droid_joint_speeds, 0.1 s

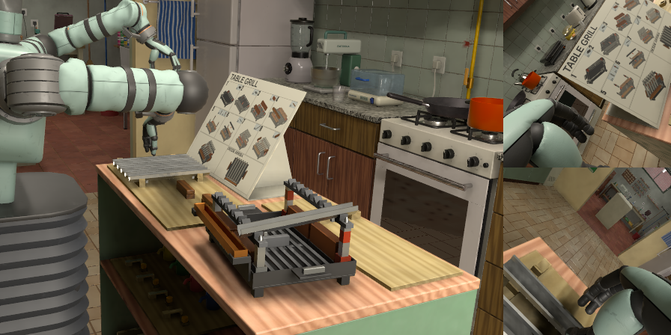R joints 93 16 -81 82 -102 52 159, 411 186 939, 0 1 -100, 0 100 1, 27, tips 12 20 104, 18 59 106, 3 59 106. L joints 51 85 -18 99 120 -90 28, 509 371 1117, 0 -1 -100, -90 44 0, 40, tips 13 -13 104, 18 -65 105, 3 -66 105. Torso joints 249. Base. Camera -73 -1350 1340, 44 86 -27, 89 -45 4

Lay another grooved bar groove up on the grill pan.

[0.02, -0.01, -0.19, -0.03, 0.12, -0.22, 0.04, 0.67, 0.000, 0.000, 0.000, 0.000, 0.000, 0.000, 0.000, 0.000, 0.000, 0.01, 0.01, 0.00, 0.00, 0.01, -0.01, 0.00, 0.51, 0.000, 0.000, 0.000, 0.000, 0.000, 0.000, 0.000, 0.000, 0.000, -0.003, 0.000, 0.000, 0.00]
